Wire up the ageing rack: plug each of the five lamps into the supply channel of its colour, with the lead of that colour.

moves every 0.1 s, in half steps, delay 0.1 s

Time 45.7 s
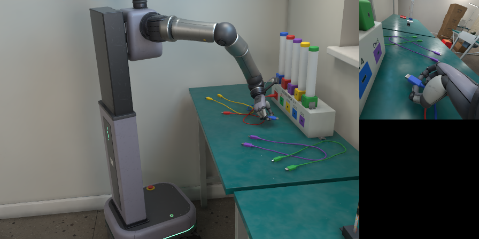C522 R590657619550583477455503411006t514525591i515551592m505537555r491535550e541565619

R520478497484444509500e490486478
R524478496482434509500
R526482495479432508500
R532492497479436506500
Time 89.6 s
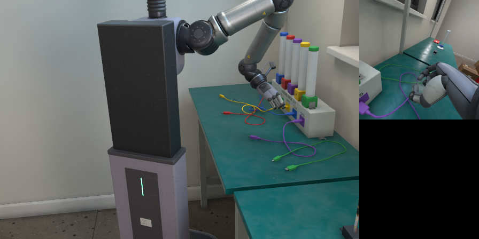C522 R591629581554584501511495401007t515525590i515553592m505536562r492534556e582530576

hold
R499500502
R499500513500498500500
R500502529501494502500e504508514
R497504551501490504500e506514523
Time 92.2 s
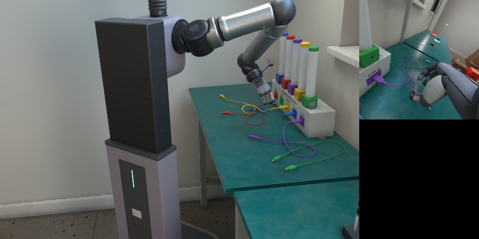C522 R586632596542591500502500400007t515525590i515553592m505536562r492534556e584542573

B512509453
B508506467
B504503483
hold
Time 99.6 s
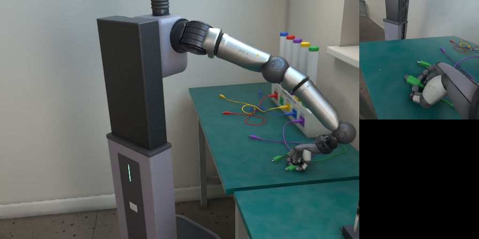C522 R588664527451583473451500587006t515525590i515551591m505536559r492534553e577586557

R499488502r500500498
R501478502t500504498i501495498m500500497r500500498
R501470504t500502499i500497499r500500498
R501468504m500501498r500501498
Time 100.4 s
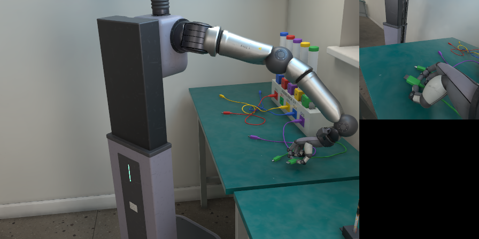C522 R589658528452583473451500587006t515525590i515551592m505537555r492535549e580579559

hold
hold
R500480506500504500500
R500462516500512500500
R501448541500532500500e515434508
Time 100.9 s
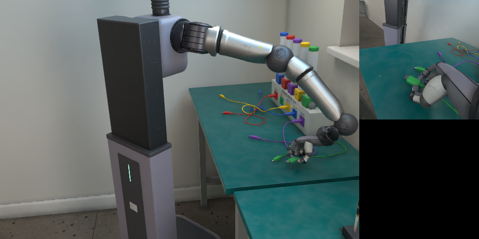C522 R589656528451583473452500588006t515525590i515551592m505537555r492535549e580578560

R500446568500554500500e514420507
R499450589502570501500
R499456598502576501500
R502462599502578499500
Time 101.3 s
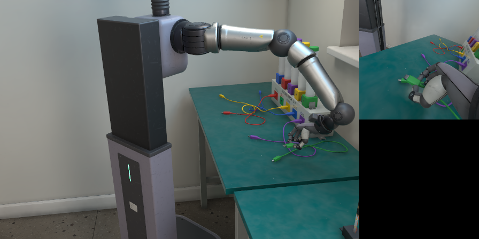C522 R589648540445583490481500598006t515525590i515551592m505537555r492535549e583565561

R502468599502580499500
R500472599502580499500
R500476599502580499500
R500480599500580500500e491432519
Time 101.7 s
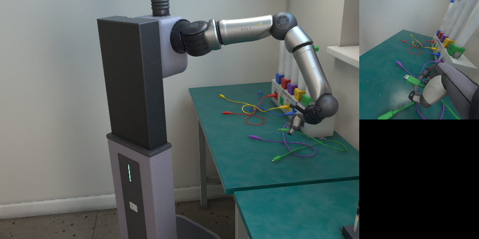C522 R589643558448583517528499596006t515525590i515551592m505537555r492535549e583552565

R500484599500580500500e487434514
R498486600502580499500i501496498m500500501r500500501
R498490600502580499500
R498492600501580498500
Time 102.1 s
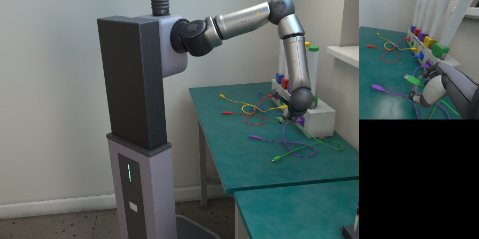C522 R590640578464583542573498568006t515525590i515551592m505537556r492535550e580538569

R498494600499580498500
R498496600500580500500t500503499r500500499
R498498600500578500500i501495498m500500499
R498500600500578500500t500504499i501494497m500500498r500501498
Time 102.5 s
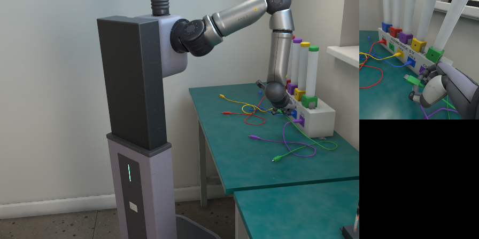C522 R591639594485583553594497533006t515525590i515551592m505537556r492535550e578533570

R498502600498580501500t500503499i501495497e510518539
R497506598498580501500i500496498e518532557
R497508598498582501500e518544576
R497512598498582499500t500504498i501495497
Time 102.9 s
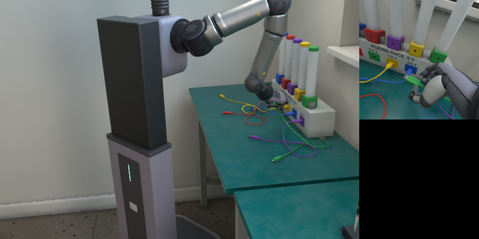C522 R592640614514583554598496481006t515525590i515551592m505537554r492536548e580536578

R497512598498580499500t500505498i501494497m500500499r500500499
R494516601498580501500t500506498
R495518603498580501500i501493497
R493522605499580502500i501493496
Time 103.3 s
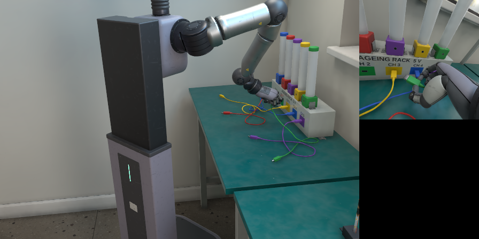C522 R594643630537584540578495438006t514525590i515551592m505537553r492536547e581546596

R493524605501580502500
R493526605501580502500
R497528602500580500500
R506532598498574501500
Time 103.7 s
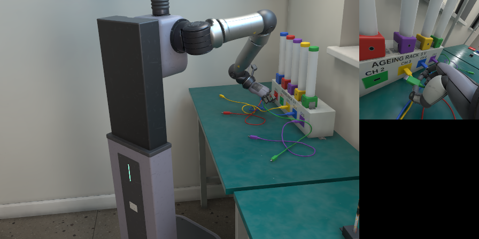C522 R594647647551584519542495409006t514525590i515551592m505537553r492536547e575558614

R517534587501566502500
R531530560501544502500
R537522531502524499500
R532510512
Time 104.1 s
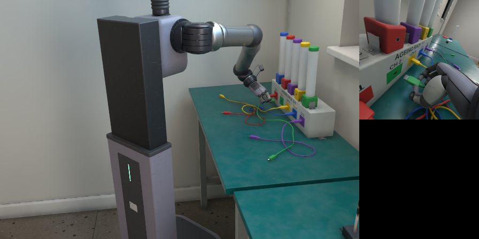C522 R597653658553585502514494401006t514525590i515551592m505537553r492536547e568570624

Rt501505498i501494497m500501499
Rt501503499i501496498
Rt501502499i501497498m500500501r500500501
Rm500499502r500499502
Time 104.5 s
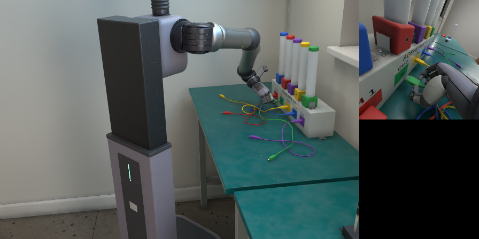C522 R600654659554584502512495401007t515525590i515551592m505538553r492536547e566573625

Rm500499503
hold
R498498499
R497498497500502500500
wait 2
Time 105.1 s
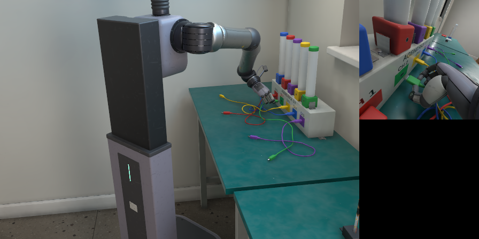C522 R600654659554584502511495401006t515525590i515551592m505537556r492535549e566573625

hold
R502498499504502501500
R506500500509504502500
R508500500509504502500
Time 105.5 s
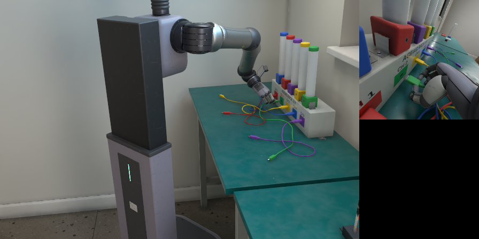C522 R601654659554584503510497401006t515525590i515551592m505537556r492535549e566573625

R508500500
R508498500502500501500
R508498500
R508498500
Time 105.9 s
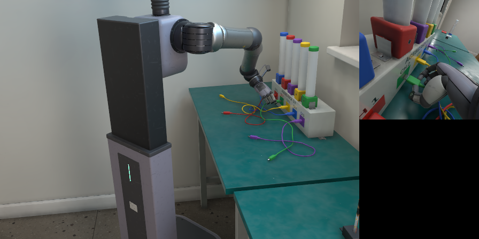C522 R603654659553585504509499400006t515525590i515551591m505537556r492535549e567573624

R506496500
Ri500496498r500500501
R504498501t500503499
Rt501504499i501495498m500500499r500501499
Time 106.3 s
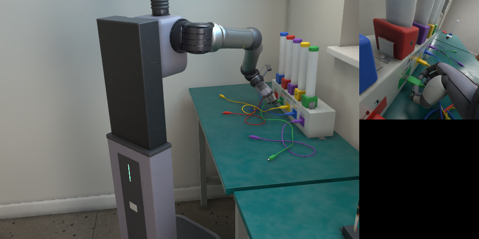C522 R603654659553585505509500400006t514525590i515551591m505537556r492535549e567573624

Ri501494498m500500498
Rt501505499i501493497r500501498
Rt501506498
Rm500501499r500500499
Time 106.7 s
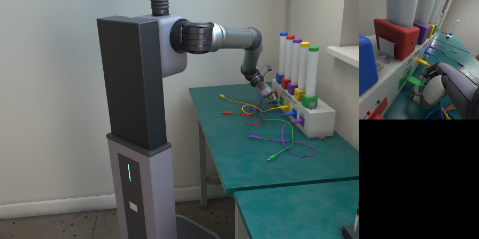C522 R603654659553585505509500400006t514525590i515551592m505537554r492536548e567573624

Rt502512495i502488493
Rt503520489i504481486m500500501r500500501
R503500503t505526484i506476481m500500501
R505500503500498500500t505526483m500499500r499500500
R511502503t505527483i506476480m500500499r500500499
R516500504t504527482
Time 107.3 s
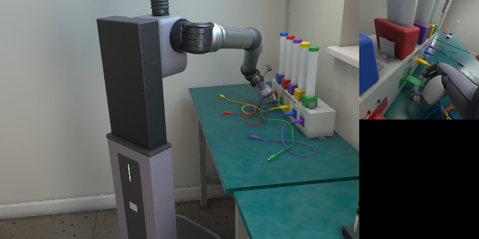C522 R603654659552585505510500400006t515526591i515551592m505537554r491536548e567573624

R522500504
R526498503
R526496503501498498500
R521496503
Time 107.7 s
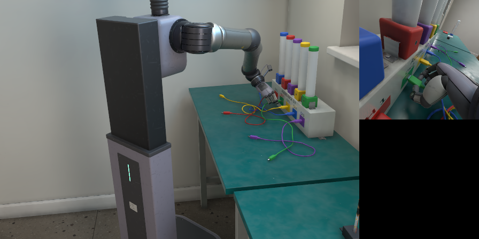C522 R605654660552585505510499401005t513526591i515551592m505538553r492536547e566574624

R519496503
hold
hold
hold
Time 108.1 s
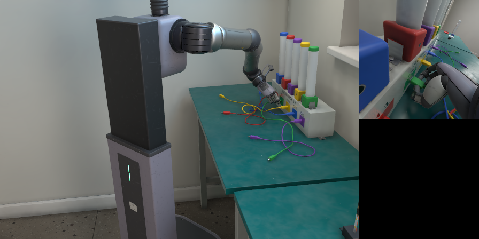C522 R606654660553585505511500401005t512527590i515551592m505538553r492536547e566574624

hold
R509496504500500500500
hold
hold
R502498501t506521487i505478485
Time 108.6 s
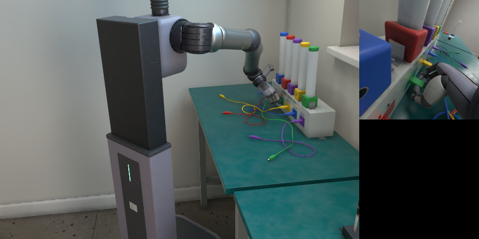C522 R607654660552585505511499401005t512527590i515551592m505538553r492536547e566574624

R496498499t503509496i502490495
R493498498t500499500i500501500
R489498499t500498500i500502500
R481498497t499497500i499503500
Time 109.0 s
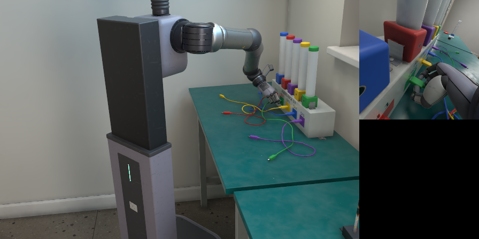C522 R606654660553585505511500401007t512525591i515553592m505538553r492536547e567573624

R472498495t499497500i499503500
R470498496
R474498497t501499500m500499502r500499502
Rt502500500i500500499m500500505r500499504
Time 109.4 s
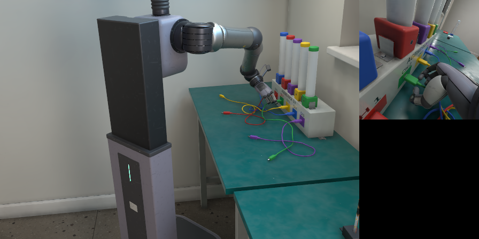C522 R602654659553585506511500401011t511523590i514556592m505537554r492536548e567572624

Rt502501500m500500505r500498505
R496498501t502501500m500500505r500499505
Rt502504500i501496500m500499505r500499505
Rt501505500i500495500
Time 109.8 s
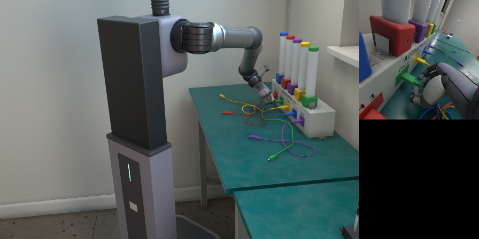C522 R601654659553585505511500401009t514524591i515555592m505537560r492534554e567572624

Ri501495500
Ri500495500
Ri501495500
Rt500501500i500495500
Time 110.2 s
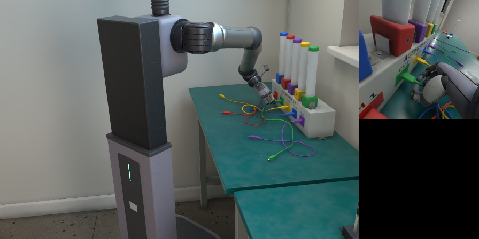C522 R601654659553585505511500401002t514528591i515549592m505536562r492534556e567572624

Rt500503500i501495500
Rt500504500i500501500
Rt500504500i500501500
Rt500502498i500497498r500500499
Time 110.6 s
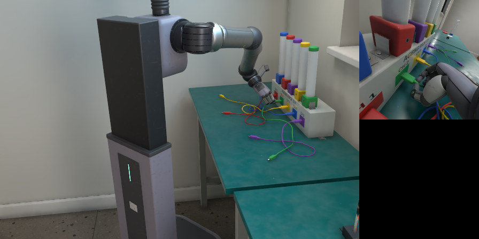C522 R601654659553585505511500401000t514530591i516547592m505536562r492534556e567572624

Rt501503497i501493497m500500498r500500498
Rt501505497i502491496m500500497r500500497
hold
R500498500m500500497r500500498
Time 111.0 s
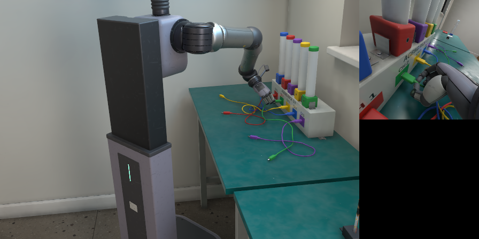C522 R601654659552585505511500401000t515531590i517545592m505536560r492534553e567572624

R504496501r500500498
R509496502t500506497i500492496m500500497r500500498
R513496503r500500498
R518498504
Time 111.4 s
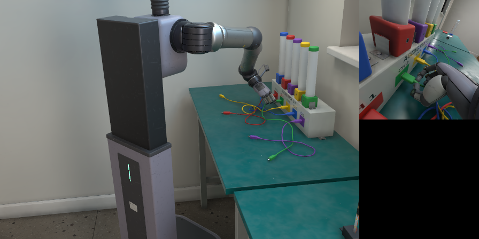C522 R601654659552585505511500401000t515531590i518545593m506536556r492534551e567572624

R520498505m500500497r500500498
R520498505
R522498506
Rm500501499r500501498
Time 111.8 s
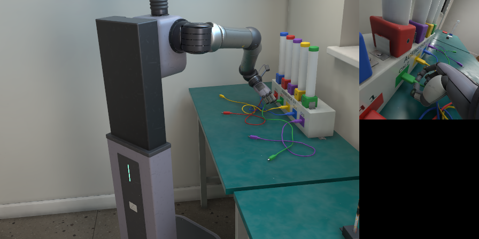C522 R601654659552585505511499401000t515531590i518545592m506536554r492534549e567573624

hold
hold
R509498502
R498498499r500501500
R496498499t500503498i499495496m500500502r500501502
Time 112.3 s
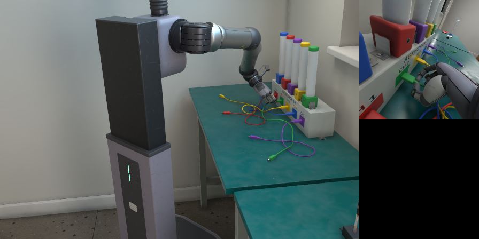C522 R601654659552585505511500401000t515531590i518545593m506537553r492535547e567572624

R496498499t500499500i498502498m500500505r500499505
Rt500496500i498507499m500501506r500499507
Rt500495501i498509500m500500505r500498506
Rm500500504r500500504
